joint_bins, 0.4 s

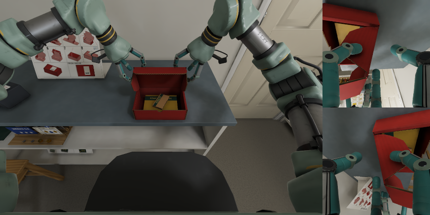R joints 84 30 -54 96 -138 123 62, 562 -101 979, 23 34 -91, -74 67 6, 60, tips 0 -38 146, 34 17 147, -33 19 146. L joints 101 37 -82 95 -110 95 74, 562 115 981, 23 -34 -91, 74 66 -6, 60, tips 0 38 146, 34 -18 146, -33 -19 146. Torso joints 238. Base. Head 0 49. Camera 105 0 1271, 66 0 -75, 0 -100 0

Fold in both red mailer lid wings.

116 133 133 160 117 123 147 107 128 128 128 128 129 128 128 128 128 122 136 131 160 113 116 154 108 128 128 128 128 128 128 128 128 128 128 128 128 128 128 128
